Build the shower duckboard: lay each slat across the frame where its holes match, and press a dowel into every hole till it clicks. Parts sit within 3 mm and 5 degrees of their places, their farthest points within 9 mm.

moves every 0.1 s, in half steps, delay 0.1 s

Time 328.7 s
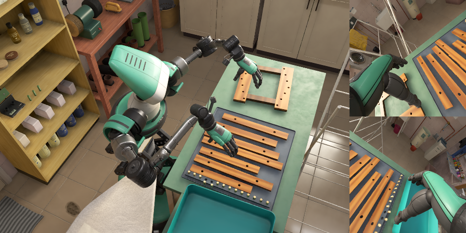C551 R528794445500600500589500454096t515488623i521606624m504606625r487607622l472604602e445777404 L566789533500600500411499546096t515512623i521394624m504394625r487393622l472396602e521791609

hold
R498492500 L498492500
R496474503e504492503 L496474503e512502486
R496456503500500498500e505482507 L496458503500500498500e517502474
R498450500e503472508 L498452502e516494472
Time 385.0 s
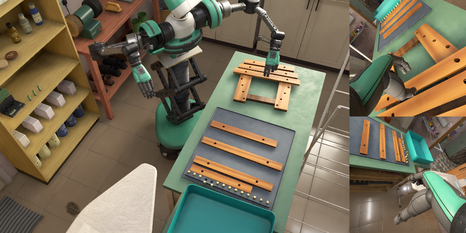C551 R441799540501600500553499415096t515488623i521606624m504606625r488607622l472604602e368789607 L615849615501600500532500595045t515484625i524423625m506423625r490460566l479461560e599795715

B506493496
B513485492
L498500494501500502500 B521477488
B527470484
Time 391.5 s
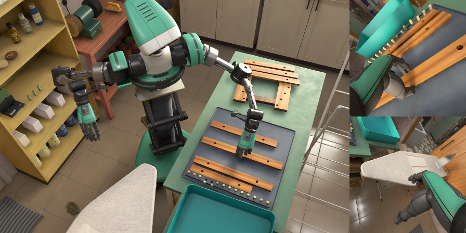C551 R383799476500600500533500405096t515488623i521606624m504606625r488607622l472604602e326789558 L559859478500600500544500590035t515478624i524427626m506427625r490460564l479461558e569819581

L499446502t501477494i499513497m500513496r500500497l501499497
L500458500
L500476500r500500497l500500498
Lt502477494m499513496r500500497l500500498
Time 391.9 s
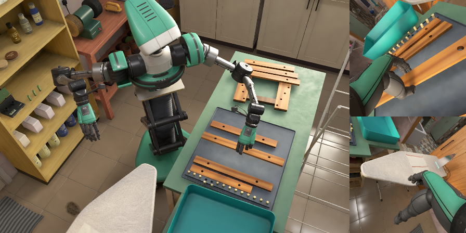C551 R383799477500600500533499406096t515488623i521606624m504606625r488607622l472604602e326789558 L559849478500600500544500590035t515478624i524428625m507428625r490460561l479460555e569817580

hold
L500498500
Lr499499498l500499498
B498504504
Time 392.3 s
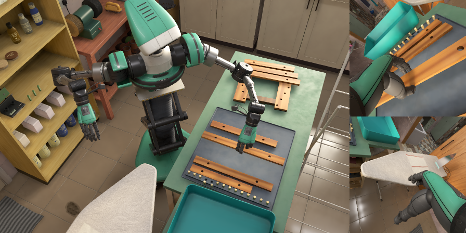C551 R383799477500600500533500406096t515488623i521606624m504606625r488607622l472604602e326789558 L559849478500600500544500590035t515478624i524428625m506428625r490460558l479460552e569817580

B493510511
Lr500498499l500499499 B487517520
B482524528
B478530535
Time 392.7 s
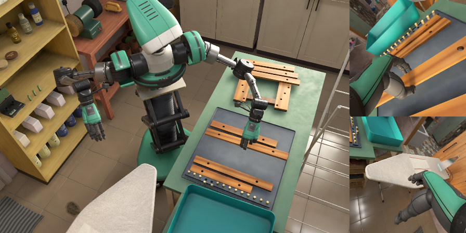C551 R393799479501600500538500407096t515488623i521606624m504606625r488607622l472604602e333789558 L569849490500600500540499592035t515478624i524428625m506428625r490458556l478459551e574817593

B475534540
B472537544
B470540546
B470541548
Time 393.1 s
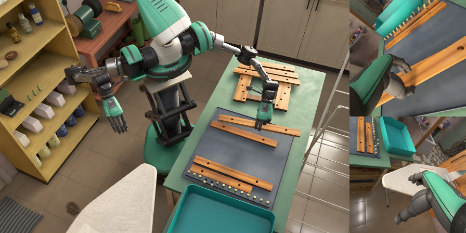C551 R419799489501600500549500413096t515488623i521606624m504606625r488607622l472604602e348789560 L592849522500600500528500596035t515478624i524428625m506428625r490458556l478459551e584817625

B470540548
B471539546
B473536542
B476532538
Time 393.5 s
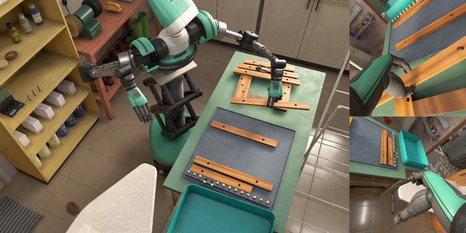C551 R444798504500600500560500420096t515488623i521606624m504606625r488607622l472604602e365789564 L611849560500600500515500599035t515478624i524428625m506428625r490458556l478459551e589817660

B480527532
B485521525
B490514516
B495507508
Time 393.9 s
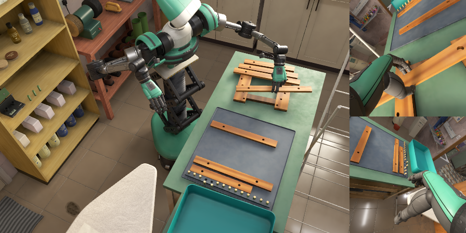C551 R457798514500600499566499425096t515488623i521606624m504606625r488607622l472604602e373789567 L619849582500600500507500600035t515478624i524428625m506428625r490458556l478459551e590817680

hold
hold
hold
hold
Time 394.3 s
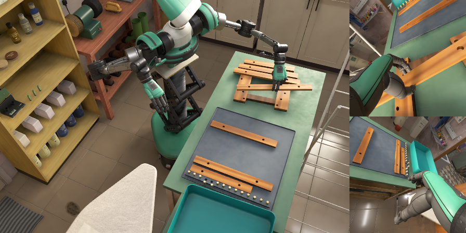C551 R457799513501600500566500425096t515488623i521606624m504606625r488607622l472604602e374789567 L619849582500600500507500600035t515478624i524428625m506428625r490458556l478459551e590817681

hold
L492498515500506500500
L487498530500512500500
L477498549500520500500
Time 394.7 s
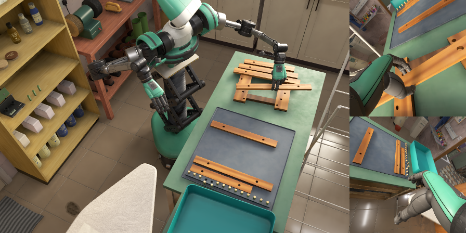C551 R458799514501600500566500425096t515488623i521606624m504606625r488607622l472604602e374789568 L618849586500600500511500599035t515478624i524428625m506428625r490458556l478459551e590816684

L471498564500524500500
L470502571500526500500
L472506565500526500500
L480514543501518502500
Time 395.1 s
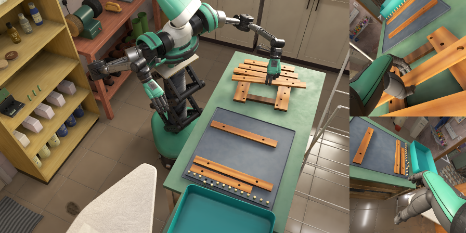C551 R457799514501600500566499425096t515488623i521606624m504606625r488607622l472604602e374789568 L612850599501600500528500596035t515478624i524428625m506428625r490458556l478459551e588813696

L491518521501510502500
L498514505
hold
hold
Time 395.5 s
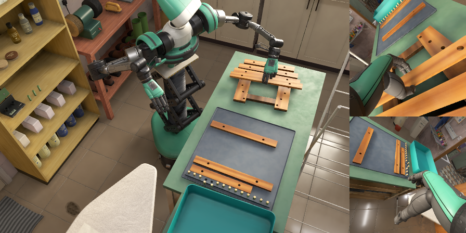C551 R457799514501600500566500425096t515488623i521606624m504606625r488607622l472604602e374789568 L611853601500600500533500595035t515478624i524428625m506428625r490458556l478459551e587813698

hold
L497510499500498500500
L496522497
L495524498500498500500
L497520499
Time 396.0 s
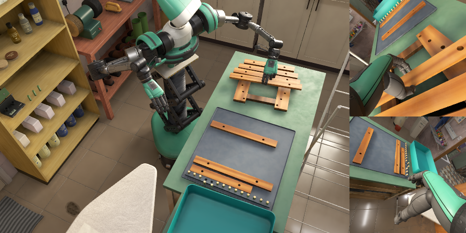C551 R457799514501600500566499425096t515488623i521606624m504606625r488607622l472604602e374789568 L611855601500600500532500595035t515478624i524428625m506428625r490458556l478459551e587814699

L499516498
L500510500
L500504500
hold
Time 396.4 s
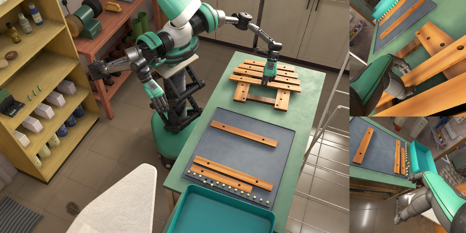C551 R457799514501600500566499425096t515488623i521606624m504606625r488607622l472604602e374789568 L611858601500600500531500595035t515478624i524428625m506428625r490458556l478459551e586814699

hold
Lt501488498i499506499m500506498
Lt500501500i500501500m500501500
L498502501i500499500m500499500
Lt500501500i500498500m500498500
L499500498505500497500t500501500i500497500m500497500
L500496496511500496500t500502500i500497500m500497500
